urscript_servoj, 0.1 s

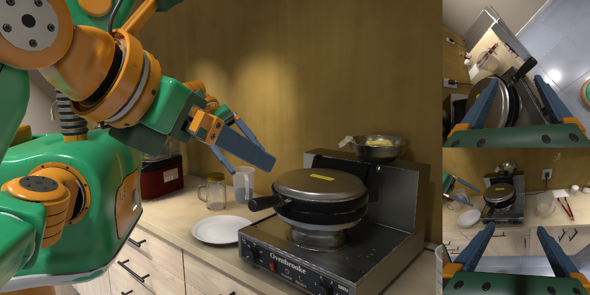R joints 70 84 -7 108 -53 89 6, 320 -204 417, 56 66 -50, 68 -71 -18, 80. L joints 68 81 -28 131 -70 72 -31, 351 143 315, 53 -56 -63, -84 -25 -48, 68. Torso joints 855. Camera 316 -559 495, -2 98 -21, 100 1 -5
servoj([1.2131, 1.4637, -0.1261, 1.8905, -0.9184, 1.5501, 0.1087]) # right
rq_move(0) # right
servoj([1.1844, 1.4200, -0.4820, 2.2800, -1.2277, 1.2488, -0.5375]) # left
rq_move(38) # left
set_torso([0.855])

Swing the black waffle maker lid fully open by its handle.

servoj([1.1703, 1.3626, -0.5098, 2.3052, -1.3140, 1.2606, -0.6434]) # left
